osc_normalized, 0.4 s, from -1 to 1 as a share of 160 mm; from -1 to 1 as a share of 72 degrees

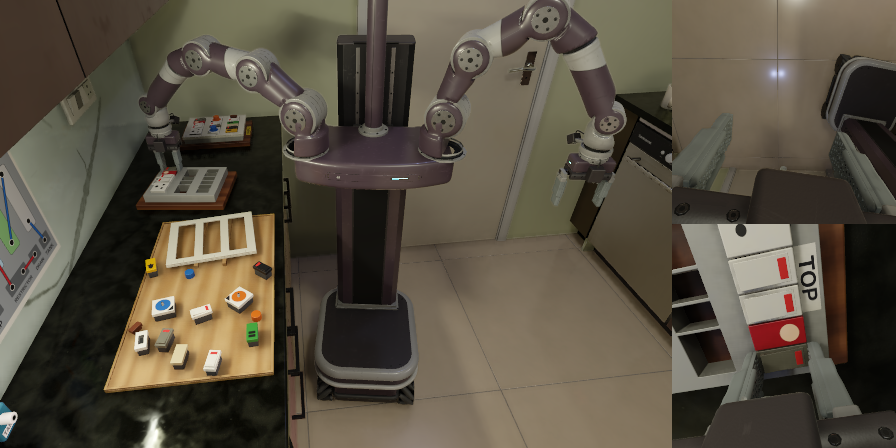R -90 -675 60, 0 0 -100, 4 -100 0, 44. L 179 524 138, 0 0 -100, 0 -100 0, 94. Base. Camera 1131 -27 770, -79 -6 -61, -6 100 -2

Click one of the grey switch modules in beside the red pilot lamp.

[0.002, -0.003, 0.003, 0.002, 0.002, 0.000, -0.15, 0.001, 0.004, -0.002, 0.000, 0.000, 0.000, -1.00, 0.000, 0.000, 0.000]
